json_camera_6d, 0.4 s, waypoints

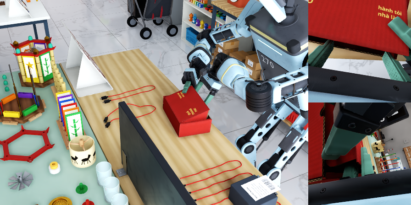R 149 -49 1648, -38 68 -63, -29 -73 -61, 7. L 215 -19 1630, -48 79 37, -29 -54 79, 100. Base. Camera 987, 1 -83 -56
{"right": {"position": [0.149, -0.049, 1.648], "rotation": [0.880, 0.047, -0.473, -0.290, -0.735, -0.613], "gripper": 0.007}, "left": {"position": [0.215, -0.019, 1.630], "rotation": [-0.828, -0.273, -0.489, -0.286, -0.545, 0.788], "gripper": 0.100}, "base": [0.000, 0.000, 0.000]}

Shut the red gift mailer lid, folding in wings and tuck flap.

{"right": {"position": [0.153, -0.046, 1.651], "rotation": [0.881, 0.034, -0.472, -0.300, -0.732, -0.611], "gripper": 0.006}, "left": {"position": [0.226, -0.053, 1.600], "rotation": [-0.818, -0.281, -0.502, -0.298, -0.540, 0.788], "gripper": 0.075}, "base": [0.000, 0.000, 0.000]}
